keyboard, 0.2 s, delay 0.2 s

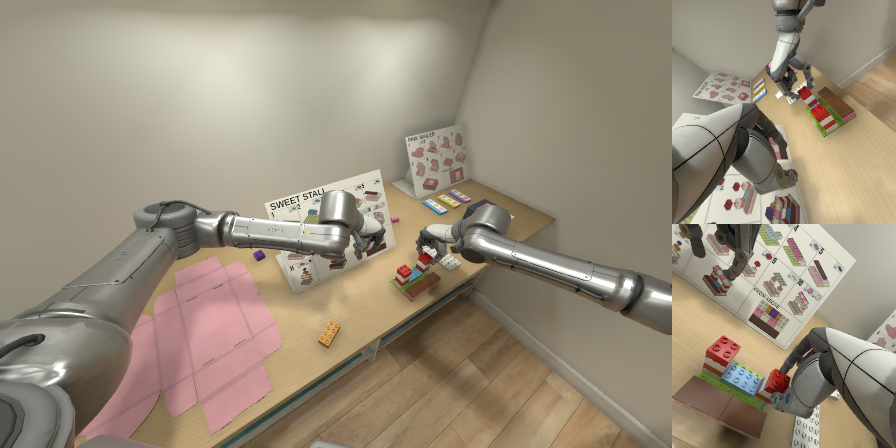R 292 556 501, 0 100 0, -51 0 86, 19, tips 15 26 133, 17 74 136, 7 49 68, -11 47 60. L 91 501 468, -4 100 8, -81 1 -59, 21, tips 14 -25 134, 17 -77 136, 7 -47 80, -11 -43 71. Base. Head 9 40. Camera 642, 0 64 77, 100 0 0

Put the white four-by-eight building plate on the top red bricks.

R> r4 z3 thumb 1 1 1 middle 0 1 3 ring 0 0 3 L> x1
